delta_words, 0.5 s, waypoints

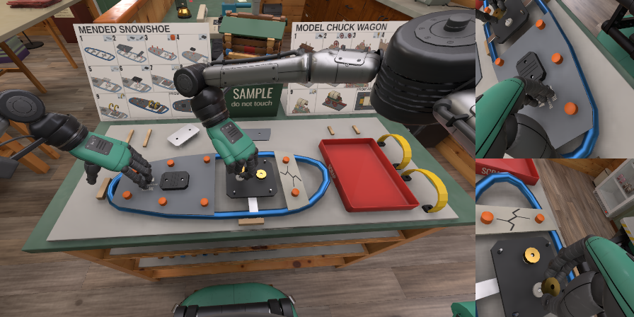R 9 372 272, 0 100 0, 74 0 -67, 18, tips 14 29 124, 24 61 125, 6 63 126, -10 43 56, -22 42 51. L -286 393 240, -23 97 -1, -97 -23 -6, 96, tips 15 12 123, 21 -106 124, 4 -106 126, -13 -107 122, -28 -104 102. Base. Head -3 43. Camera 1276, 1 78 63, 100 -1 0

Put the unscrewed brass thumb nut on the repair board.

R right 30 up 60 away 30 cw 40 close 15t501511497i499496499m500492497r500500500l501500501 L left 3 down 9 near 1 tipnear 1 tipleft 2t500500500i500499500m499498500 B500500500 E497499
